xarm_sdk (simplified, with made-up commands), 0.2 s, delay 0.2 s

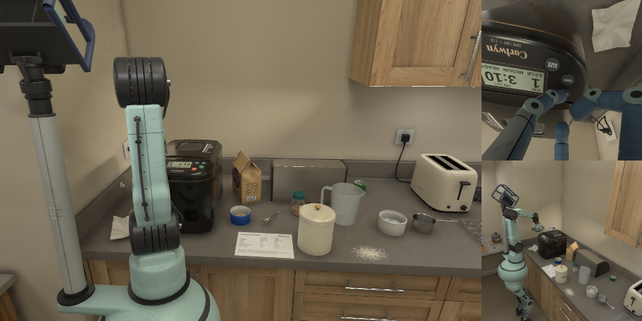R 360 107 302, 35 -1 -94, 32 94 11, 9, tips 0 0 147, 16 10 108, -16 9 109. Base. Camera -643 -277 699, 93 7 -37, 8 -100 -1
arm.set_servo_cartesian([360.0, 106.8, 302.3, 173.2, 19.1, 158.7])
arm.set_gripper_position(55)
arm.move_thumb(0.0, -0.3, 146.9)
arm.move_index(16.4, 9.6, 108.5)
arm.move_middle(-16.1, 9.1, 108.8)
base.move(0.0, 0.0, 0.0)

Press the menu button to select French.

arm.set_servo_cartesian([362.2, 107.3, 294.2, 173.2, 19.1, 158.7])
arm.set_gripper_position(59)
arm.move_index(16.5, 10.0, 107.9)
arm.move_middle(-16.1, 9.1, 108.7)
base.move(-0.1, 0.2, 0.0)
